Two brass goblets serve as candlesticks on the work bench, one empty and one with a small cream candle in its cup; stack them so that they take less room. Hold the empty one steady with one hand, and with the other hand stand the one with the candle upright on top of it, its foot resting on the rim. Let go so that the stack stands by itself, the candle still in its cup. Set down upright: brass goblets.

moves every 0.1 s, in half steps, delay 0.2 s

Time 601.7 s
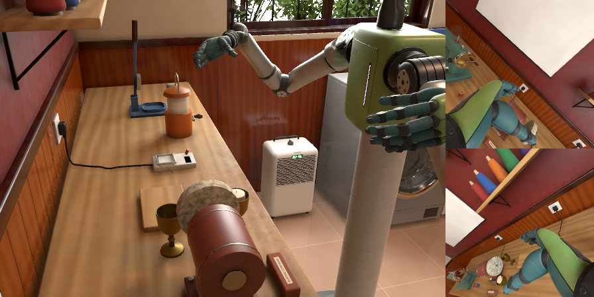C526 R500567564515524404401506486096t515488623i521606624m504606625r487607622l472604602e567617648 L572556401414524545546499589096t515512623i521394624m504394625r487393622l472396602e642625425

hold
L494506506
L483514515
L467528531
L450540546
L435548557496502496500
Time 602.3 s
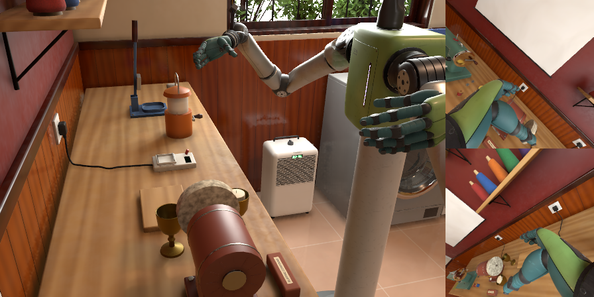C526 R500567564515523404401506486096t515488623i521606624m504606625r487607622l472604602e567617648 L570558404414524545546499589096t515512623i521394624m504394625r487393622l472396602e642626426

L427548559490504492500
L423548559485506485500
L424544555479506479500
L426538551473508475500
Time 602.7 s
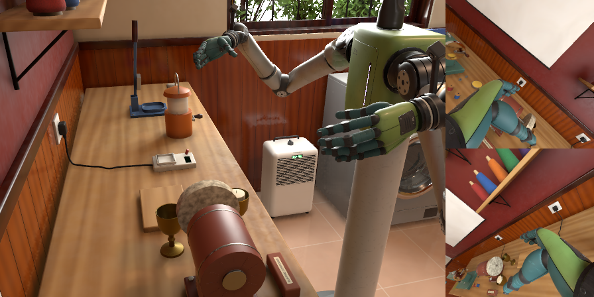C526 R500567564515524404401506486096t515488623i521606624m504606625r487607622l472604602e567617648 L555568416416530545548501588096t515512623i521394624m504394625r487393622l472396602e641632432

L430534547471510475500
L434530541473510475500
L434526537473508473500
L436524535473508473500
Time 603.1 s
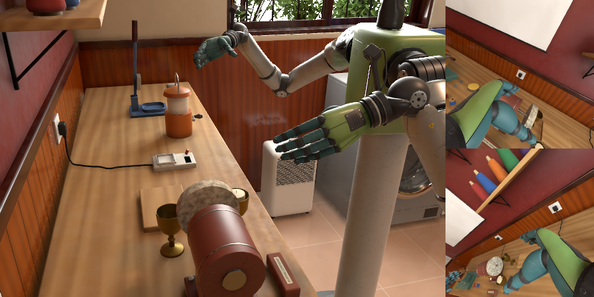C526 R500567564515524404401506486096t515488623i521606624m504606625r487607622l472604602e567617648 L539577427427553542555509583096t515512623i521394624m504394625r487393622l472396602e640625424

L440524533473508475500
L447520528475508477500
L455516522479508481500
L463514518483506483500
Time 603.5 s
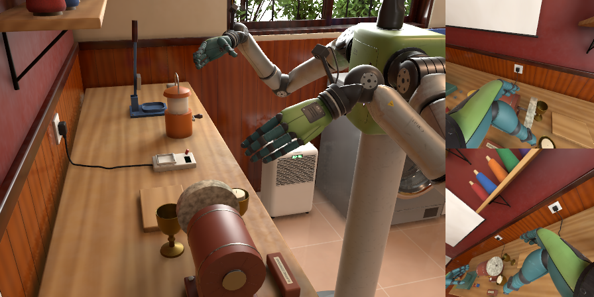C526 R500567564515524404401506486096t515488623i521606624m504606625r487607622l472604602e567617648 L526583434442574533562514577096t515512623i521394624m504394625r487393622l472396602e634606411

L465514514485504485500e461432480
L467512513485504485500e442484499
L465510514485506485500e427524513
L465512516485506485500
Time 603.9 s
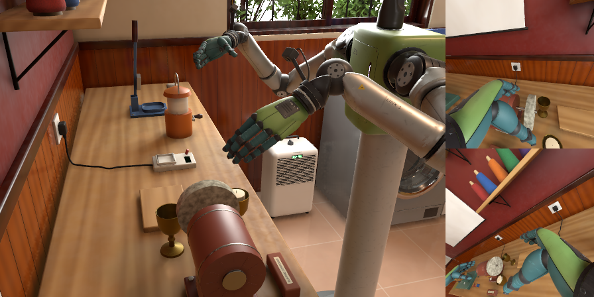C526 R500567564515524404401506486096t515488623i521606624m504606625r487607622l472604602e567617648 L519587438453585525567516573096t515512623i521394624m504394625r487393622l472396602e627586403

L455518520481506481500
L445522524475508477500
L439522527473510475500
L439524527471510475500
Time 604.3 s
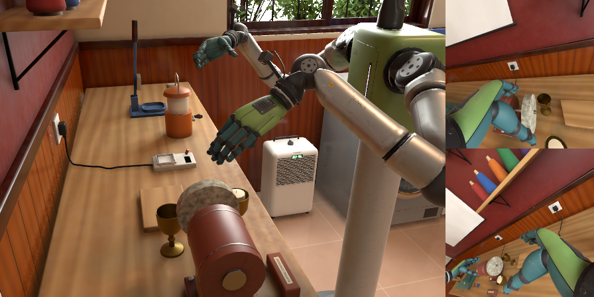C526 R500567564515524404401506486096t515488623i521606624m504606625r487607622l472604602e567617648 L510591441466593515572516567096t515512623i521394624m504394625r487393622l472396602e610592408

L439526525471508475500
L435528525473508475500
L435528525473510475500
L433532523471510475500
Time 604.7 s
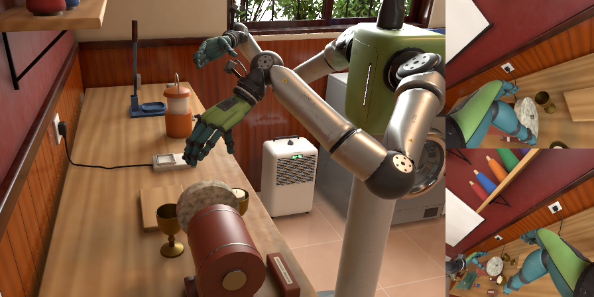C526 R500567564515524404401506486096t515488623i521606624m504606625r487607622l472604602e567617648 L497596446486599496580514559096t515512623i521394624m504394625r487393622l472396602e588594418

L431538521473510477500
L429544519473510477500
L429552513473508477500
L432562507473508477500
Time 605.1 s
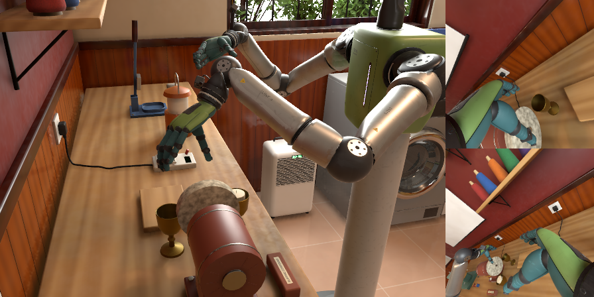C526 R500567564515524404401506486096t515488623i521606624m504606625r487607622l472604602e567617648 L483604450504597476586509550096t515512623i521394624m504394625r487393622l472396602e571592430

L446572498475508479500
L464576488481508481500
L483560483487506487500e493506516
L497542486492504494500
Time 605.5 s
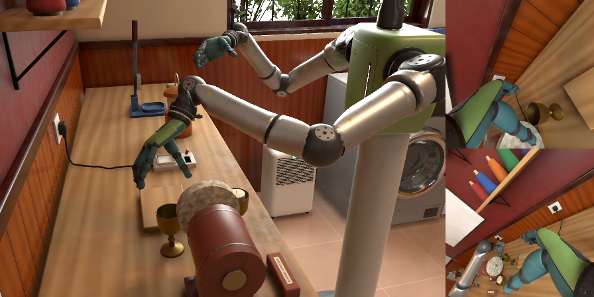C526 R500567564515524404401506486096t515488623i521606624m504606625r487607622l472604602e567617648 L471617450519588457590502544096t515512623i521394624m504394625r487393622l472396602e560590443

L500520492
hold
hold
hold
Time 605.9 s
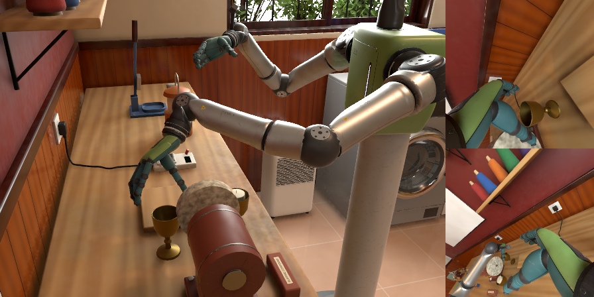C526 R500567564515523404401506486096t515488623i521606624m504606625r487607622l472604602e567617648 L470624448523585452591500542096t515512623i521394624m504394625r487393622l472396602e559592445

hold
L489502487500498500500
L473502473500496500500
L458502462500494502500
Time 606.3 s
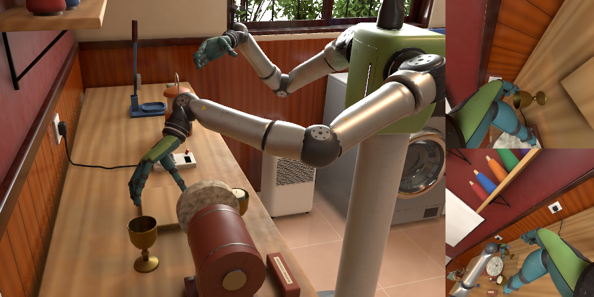C526 R500567564515523404401506486096t515488623i521606624m504606625r487607622l472604602e567617648 L470624448522585452591500542096t515512623i521394624m504394625r487393622l472396602e559592445

L450504456500494502500
L460504464500494500500
L475502477
L488500489
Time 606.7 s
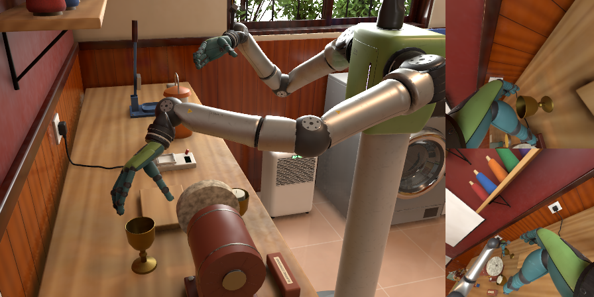C526 R500567564515524404401506486096t515488623i521606624m504606625r487607622l472604602e567617648 L461625439525585453589500546096t515512623i521394624m504394625r487393622l472396602e555588451

hold
hold
L496506492
L491510482498502502500t500498501i500502501m500503500r500503500l500502501
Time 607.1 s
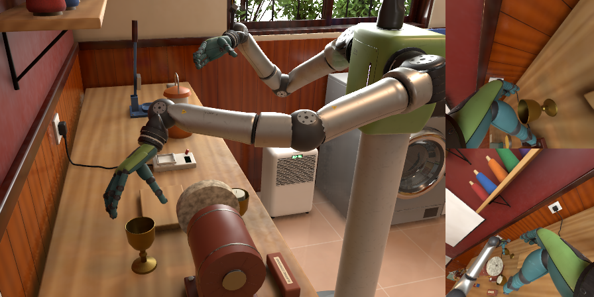C526 R500567564515523404401506486096t515488623i521606624m504606625r487607622l472604602e567617648 L459625437525585454588500547096t515512623i521394624m504394625r487393622l472396602e552586455

L491518476498506502500t500496501i500505501m500505500r500505500l500503502
L495528472500508500500t500496501m500505500r500505500
L499534470500506500500t500494501i500506500m500505500r500505500
L503534474t500494500i500505500m500505500r500505500l500503502
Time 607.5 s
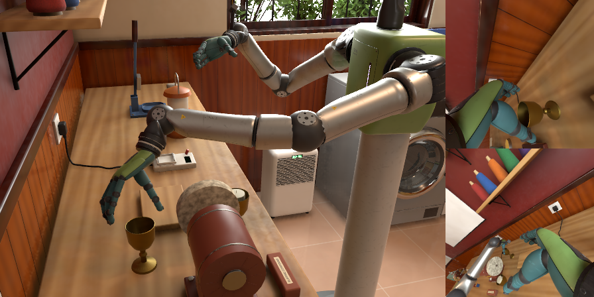C526 R500567564515523404401506486096t515488623i521606624m504606625r487607622l472604602e567617648 L457628433523585452590501544096t515509624i521398625m504398625r488397622l472398603e553587455

L505530482t500495500i500505500m500505500r500505500l500504502
L505526486t500496500i500505500m500505500r500505500
L504516490t500495500i500505500m500505500r500505500l500502501
L502508494t500495500i500505500m500505500r500505500l501502501
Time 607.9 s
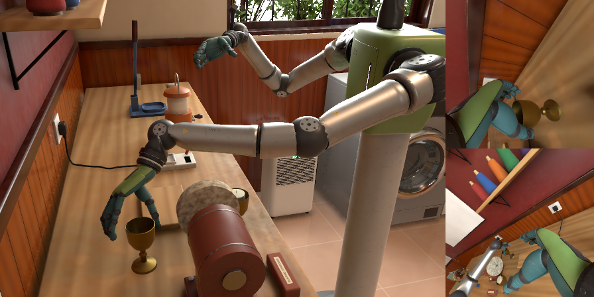C526 R500567564515523404401506486096t515488623i521606624m504606625r487607622l472604602e567617648 L458635428522585452590501543083t515502624i521405625m504404625r488403622l472402605e554590453

L502504496t499500500i500505500m500505500r500505500
Lt500502500i500505500m500505500r500505500l500503501
Li500505500m500505500r500505500l500504502
Lt500501500i500505500m500505500r500505500
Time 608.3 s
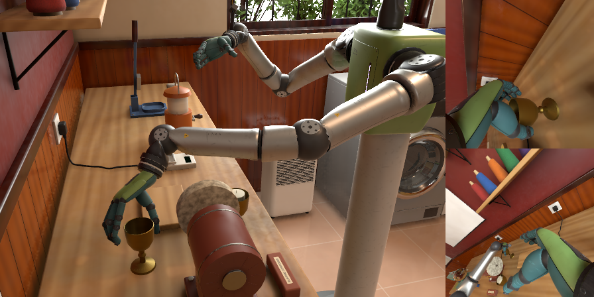C526 R500567564515523404401506486096t515488623i521606624m504606625r487607622l472604602e567617648 L458637427522585452590501543074t515500624i521412625m504410625r488410622l473404607e555591452

Li500505500m500505500r500505500l500505502
Li500505500m500505500r500505500l500508501
Li500505500m500505500r500505500
Li500505500m500505500r500505500l500504500
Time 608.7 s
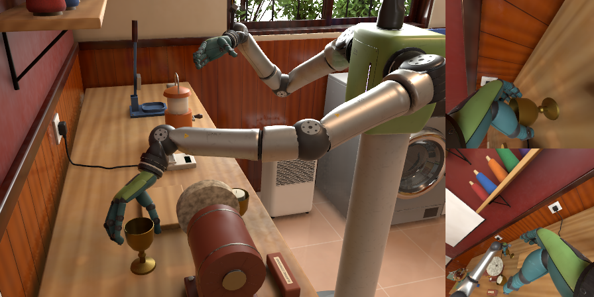C526 R500567564515523404401506486096t515488623i521606624m504606625r487607622l472604602e567617648 L458637427522585452590501543069t515501624i521418625m504416625r488416621l472409609e555591452

Li500505500m500505500r500505500l500505500
Li500505500m500505500r500505500l500506500
Li500505500m500505500r500505500
Li501500500m500505500r500505500l500505500
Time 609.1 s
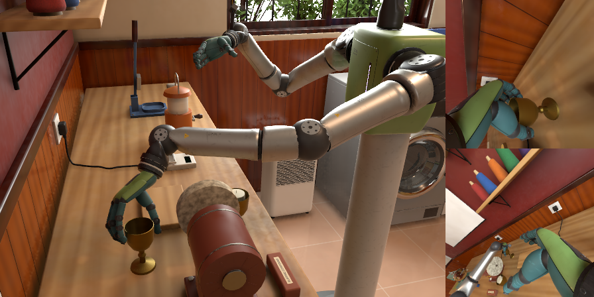C526 R500567564515523404401506486096t515488623i521606624m504606625r487607622l472604602e567617648 L458637427522585452590501543063t515501624i521424625m504423625r488422622l472418609e555591452

Li500499500m500505500r500505500l500505500
Lm500505500r500505500l500505500
Lt500498500i500501500m499500500r500504500l500506500
L500500502500502500500t500493501i500504500m500501500
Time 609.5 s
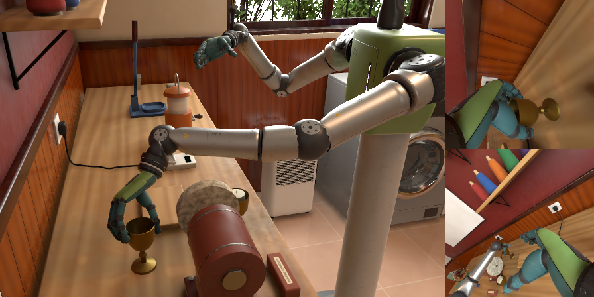C526 R500567564515523404401506486096t515488623i521606624m504606625r487607622l472604602e567617648 L458637427522585452590501543060t515501624i521425625m504428625r488429622l472425609e555591452

L500492506t500487501i500507499m500502499
L501482514500502500500t500485501i500507499m500503499r500502500
L507468532500504500500m500504498r500503499
L514460551500504500500t500486500i499508498m500506498l500502500
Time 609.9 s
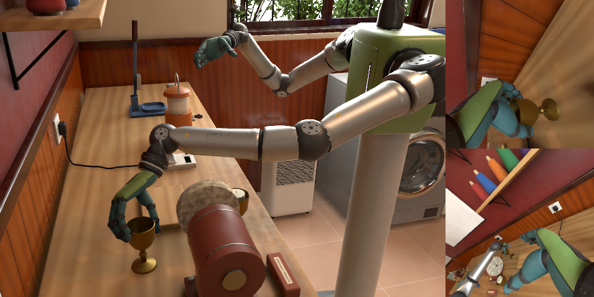C526 R500567564515523404401506486096t515488623i521606624m504606625r487607622l472604602e567617648 L458636428522585451591501542056t516499625i521427625m504428626r488431622l472430609e555591452

L523462567500506500500t499486500e511498480
L533466580500506500500e511500480
L540472586500506498500i500507499m501505499
L542478586502506498500
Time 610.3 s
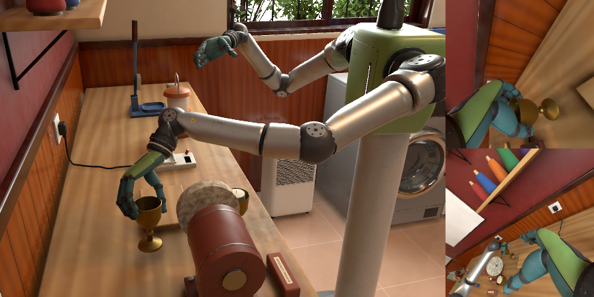C526 R500567564515523404401506486096t515488623i521606624m504606625r487607622l472604602e567617648 L462628439519585450592501538055t516498625i521428625m504429625r487432621l472431609e557591448

L544484586502508498500
L546488584500508498500
L546492586500506498500
L546496584500506500500
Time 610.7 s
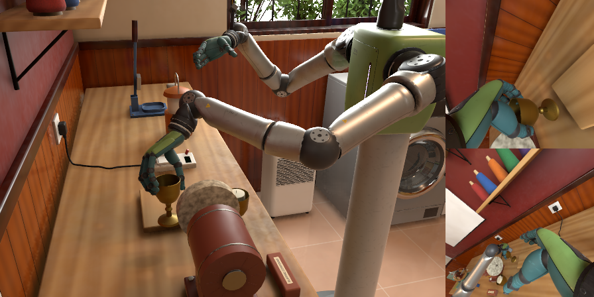C526 R500567564515523404401506486096t515488623i521606624m504606625r487607622l472604602e567617648 L471624458516585449595501533055t516498625i521428625m504429625r487432621l472432609e559593446

L550502586500506500500e497512514
L550506582500506498500
L549512580500506498500
L545522574500506498500
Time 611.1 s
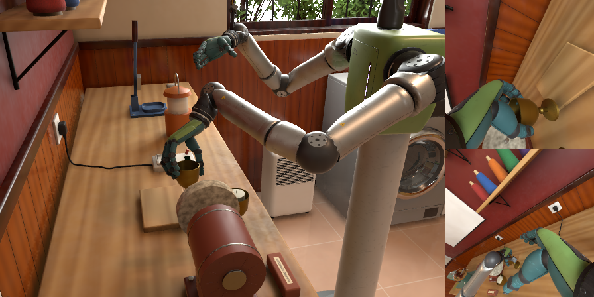C526 R500567564515523404401506486096t515488623i521606624m504606625r487607622l472604602e567617648 L482624476513585448596502528055t516498625i521428625m504429625r487432621l472432609e559597448

L535528558500506498500t497486500m500505499
L526530541
L515528523502502500500
L504518508
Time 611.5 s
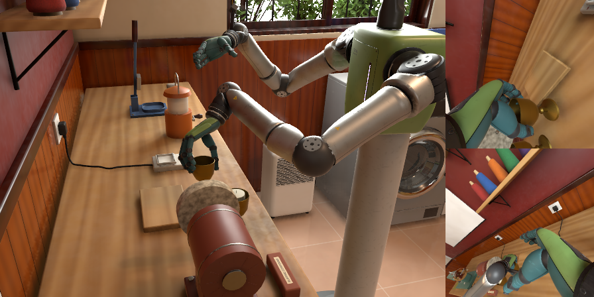C526 R500567564515523404401506486096t515488623i521606624m504606625r487607622l472604602e567617648 L490629490512584448597501523055t515498625i521428625m504429626r487432621l472432609e559602453

L500510502500502498500
hold
L500500500
hold
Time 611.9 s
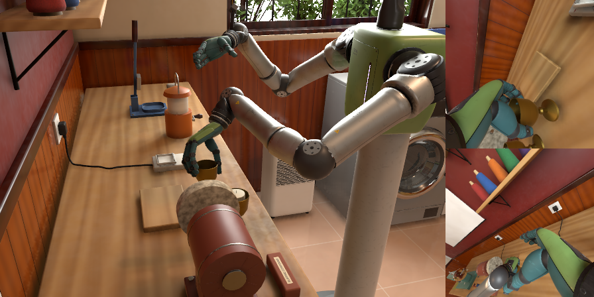C526 R500567564515523404401506486096t515488623i521606624m504606625r487607622l472604602e567617648 L492633492511585448598501522055t515498625i521428625m504429626r487432621l472432609e560604454

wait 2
L500502500502500502500t500486501
L500506498504500502500
L502510498506498502500
L502512498506498502500
L500512500504500502500
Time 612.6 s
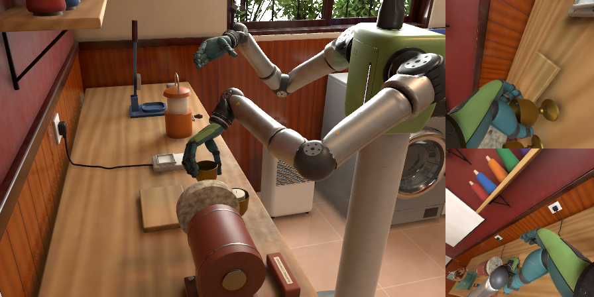C526 R500567564515523404401506486096t515488623i521606624m504606625r487607622l472604602e567617648 L492634492511585449598501522055t515499625i521428625m504429626r487432621l472432609e561605453

L500510500
L500506500
hold
L500500500
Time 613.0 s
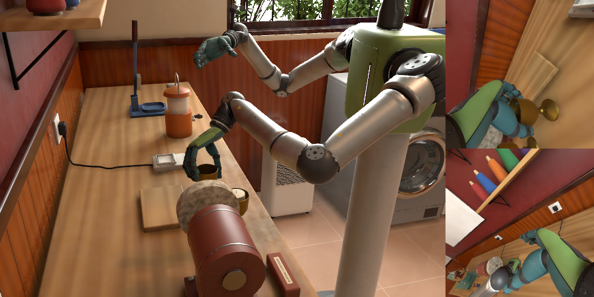C526 R500567564515523404401506486096t515488623i521606624m504606625r487607622l472604602e567617648 L492636492510587452597502523055t515499625i521428625m504429626r487432621l472432609e562607453

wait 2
Lt499493500i500503499m500502499r500501500
Lt501500500i500501500m500501500r500501500
L502500500t500501500i500499500m500499500r500499500l500499500
Lt500501500i500498500m500498500r500498500l500498500
Lt499502500i500497500m500497500r500497500l500497500
Lt500503500i500497500m500497500r500497500l500496500
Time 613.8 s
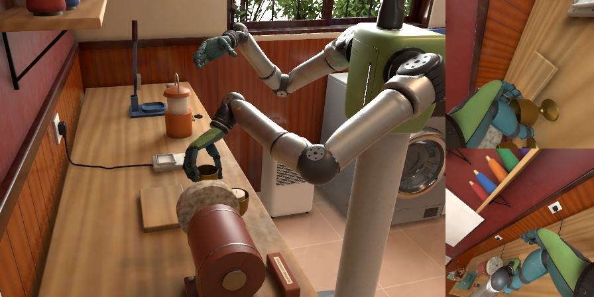C526 R500567564515523404401506486096t515488623i521606624m504606625r487607622l472604602e567617648 L492637492510587452597502523058t516500625i521427625m504428626r487431621l472431609e562607453

Lt500508499i500488500m500488500r500488500l501489500
Lt500509499i500478500m500478500r500477500l499478499
Lt500507499i500475500m500474500r500476501l499473495
Lt500504499i500481498m500480499r500477500l500480493
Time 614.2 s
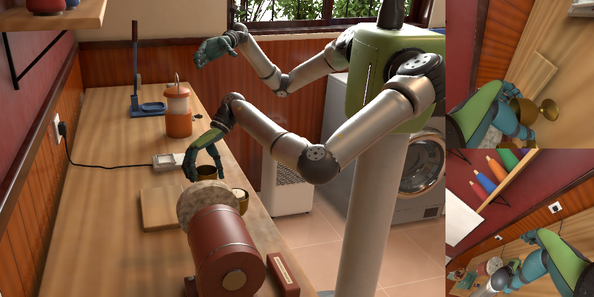C526 R500567564515523404401506486096t515488623i521606624m504606625r487607622l472604602e567617648 L492637492510587452597502523073t515506624i521418626m504419626r487422622l472422610e562607452

Lm500489499l501491496
Lr500492499l500494497
hold
L502500500
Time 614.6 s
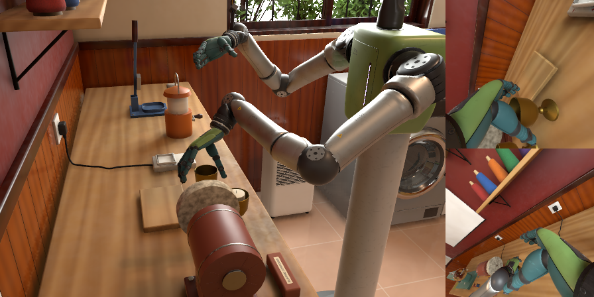C526 R500567564515523404401506486096t515488623i521606624m504606625r487607622l472604602e567617648 L492637492510587452597502523096t515512623i521395624m504394625r487395622l472398604e562607452

L504500500
L506500502
hold
hold
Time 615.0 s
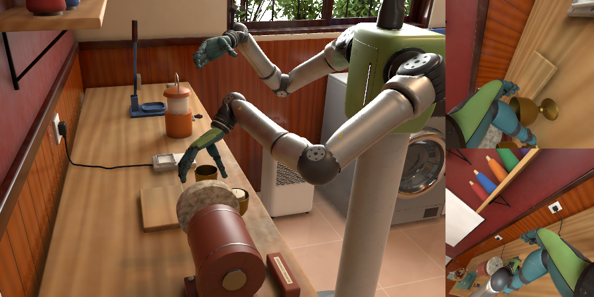C526 R500567564515523404401506486096t515488623i521606624m504606625r487607622l472604602e567617648 L492637492510587452597502523096t515512623i521394624m504394625r487393622l472396603e562607452

hold
hold
L502490502
L504476506
L508458508504498504500e492482496
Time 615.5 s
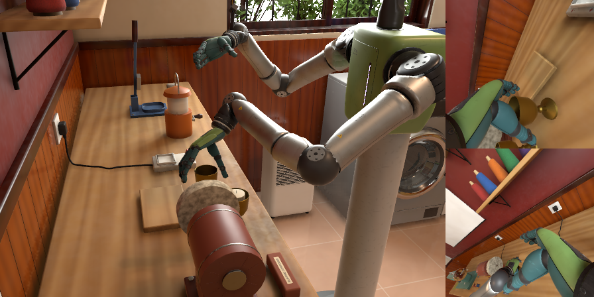C526 R500567564515523404401506486096t515488623i521606624m504606625r487607622l472604602e567617648 L493637492510587452597502523096t515512623i521394624m504394625r487393622l472396603e562607452

L514446505508496508500
L520446495511490515500
L525452489517486519500
L529462481519484521500
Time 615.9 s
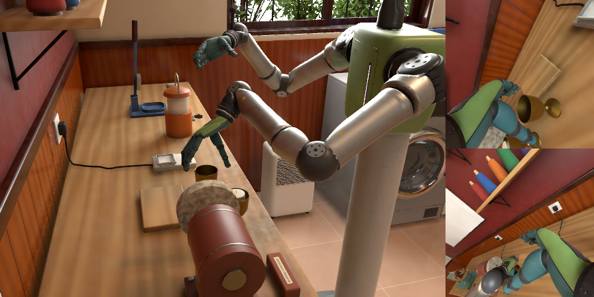C526 R500567564515523404401506486096t515488623i521606624m504606625r487607622l472604602e567617648 L495627494506589456597505525096t515512623i521394624m504394625r487393622l472396603e561604451

L529470477519482521500
L527478477517482519500
L527482475517482519500
L527486475519482521500
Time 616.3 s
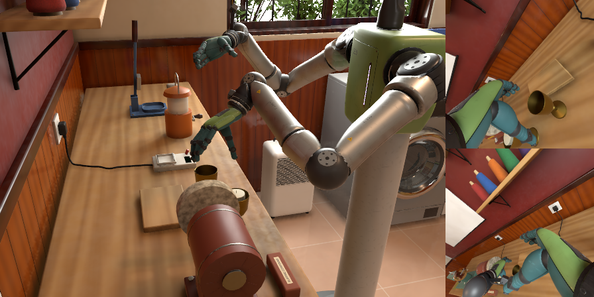C526 R500567564515523404401506486096t515488623i521606624m504606625r487607622l472604602e567617648 L501619490496595469591516538096t515512623i521394624m504394625r487393622l472396602e566606446

R500502498 L527490473519482521500e531508467
R498508490502500500500 L527494475519480519500e531504467
R495518478506498502500 L525494475519478519500e531508473
R492536460510498504500 L525496473519478519500e533514477
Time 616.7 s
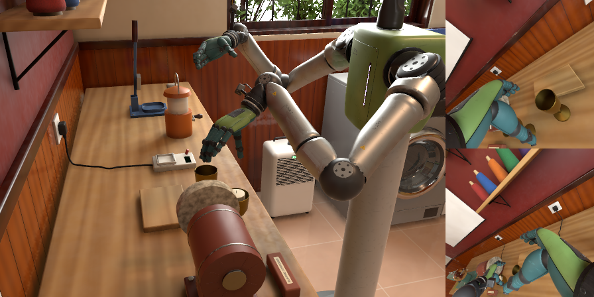C526 R500568564515524404401506486096t515488623i521606624m504606625r487607622l472604602e567617648 L506617485484597482582523553096t515512623i521394624m504394625r487393622l472396602e573609439

R489552441514496505500 L525498473519478519500e537516478
R487560431516496505500 L523500473519478519500
R485564429516496505500 L523502473519476521500
R485566427516496505500 L525502473519476521500
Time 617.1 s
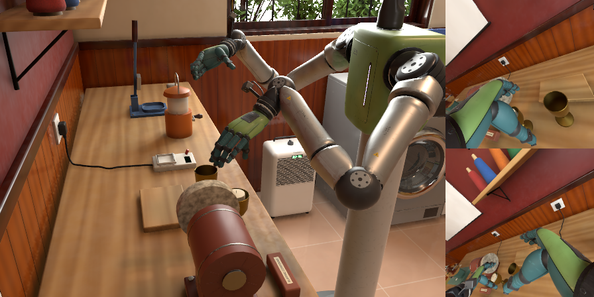C526 R498577554516532407401504484096t515488623i521606624m504606625r487607622l472604602e565618644 L511616480472596493568525569096t515512623i521394624m504394625r487393622l472396602e580611433

R485564427516496505500 L523504475519476519500
R485564427518496507500 L523506475519476519500
R485564427518496507500 L523506473517474521500
R487564427518496505500 L523508471517474521500
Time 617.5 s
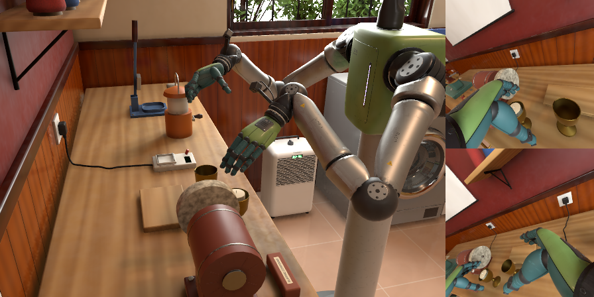C526 R495591538518543412402503481096t515488623i521606624m504606625r487607622l472604602e561620635 L516616474458591501550522584096t515512623i521394624m504394625r487393622l472396602e589616430

R485564427516496505500 L523510471519474519500
R487564425516496507500 L523512471519474521500e545514488
R489566425518496505500 L523514469519472521500
R491566428518496505500 L523518467519472521500
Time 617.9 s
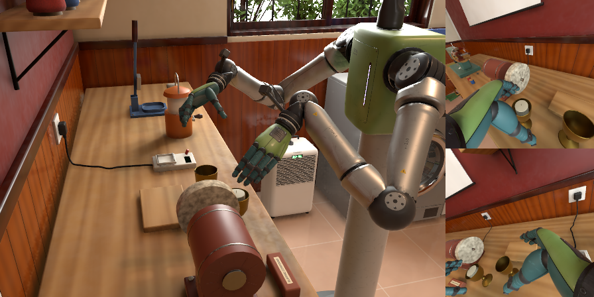C526 R492606523519555418402501478096t515488623i521606624m504606625r487607622l472604602e557622624 L521618468444583503530516594096t515512623i521394624m504394625r487393622l472396602e598620428

R493562430516498507500 L522522465517474521500
R499556438514498507500 L515526469515476519500
R504546450512498505500 L507528472513480517500
R505532466508498502500 L499524482510486510500
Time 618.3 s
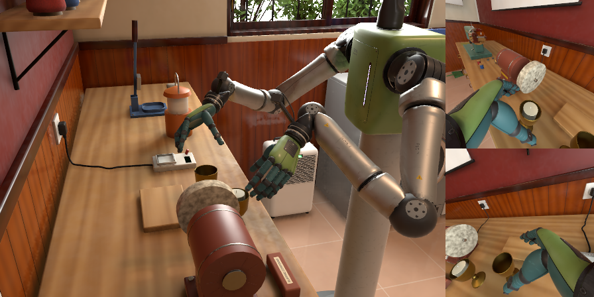C526 R490620507519565427403500475096t515488623i521606624m504606625r487607622l472604602e555622612 L525622461431573502509506599096t515512623i521394624m504394625r487393622l472396602e609623426

R505520480 L494516492506490506500
R500510492502500500500 L494508498e498502502
R500504498
hold
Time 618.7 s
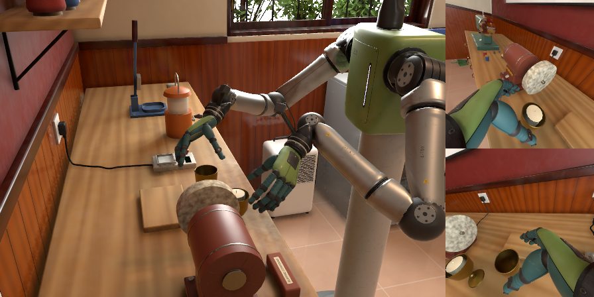C526 R491627501519569430403500474096t515488623i521606624m504606625r487607622l472604602e554623606 L524626457426567499498500600096t515512623i521394624m504394625r487393622l472396602e615626427

hold
hold
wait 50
R502506496t500505501i500495501m500495500r500495500l500497502 L496508504t500490501i500510501m500505500r500505500l501504502
R506514490 L490516506
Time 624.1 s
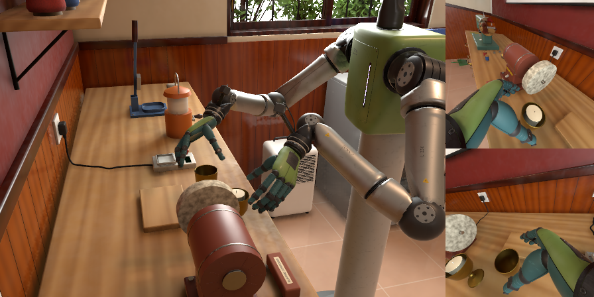C526 R491627501519569430403500474096t515488623i521606624m504606625r487607622l472604602e554623605 L524626457426567499498500600096t515512623i521394624m504394625r487393622l472396602e614626427

R509524482t500504501i500495501m500495500r500495500l500497502 L482522507t500492501i500508501m500505500r500505500l500504502
R509528478t500506500i500494500m500495500r500495500l500496502 L476526507t500494500i500507500m500505500r500505500l500505502
R509528476t500506500m500495500r500495500 L474530505t500494500i500506500m500505500r500505500l500505502
R509526476t500505500i500496500m500495500r500495500l500497501 L474528503500500502500i500505500m500505500r500505500l500505502
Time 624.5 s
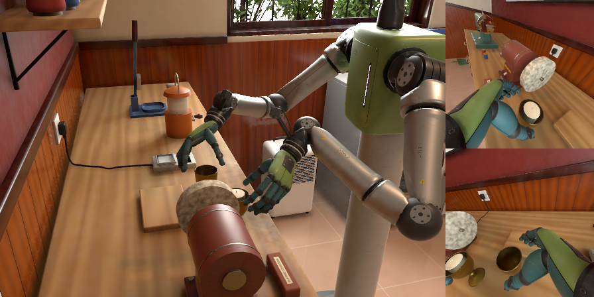C526 R492630498519569430403500474092t515493624i521600625m504601625r488601622l472601604e555624604 L521630459426567499498500600085t515502624i521404625m504399625r487399622l473403606e614627428

R509524476t500505500i500495500m500495500r500495500 L478522501t500494500i500506500m500505500r500505500l499506501
R505518480500500502500t500506500i500495500m500495500r500495500 L482518501t500494500i500506500m500505500r500505500l499504500e492500504
R503512488i500496500m500495500r500495500l500496502 L486512501t500494500i500506500m500505500r500505500l499502500
R502508494t500505500i500495500m500495500r500495500l501491504 L492506500t500495500i500506500m500505500r500505500l499499499
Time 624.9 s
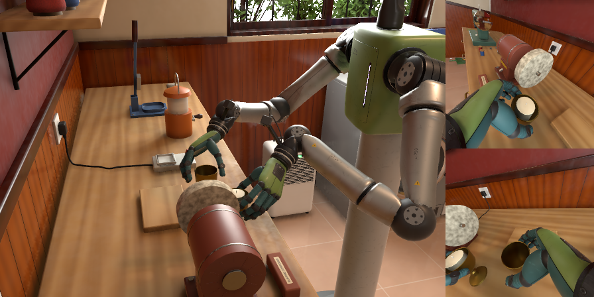C526 R494636493519569430403500474078t515500624i521592626m504594625r488594622l472597606e557626600 L516635459426567499498500600071t515495624i521413625m504406625r487406622l473414610e612629431

Rt500505500i500495500m500495500r500495500l501486503 Lt500495500i500505500m500505500r500505500l499497498
Rt500505500i500495500m500495500r500495500l500491502 Lt499500500i500505500m500505500r500505500l499497498
Rt500505500i500495500m500495500r500495500l500496500 Lt500501500i499500500m500505500r500505500l499492498
Rt500505500i500495500m500495500r500495500l500497500 Lm500505500r500505500
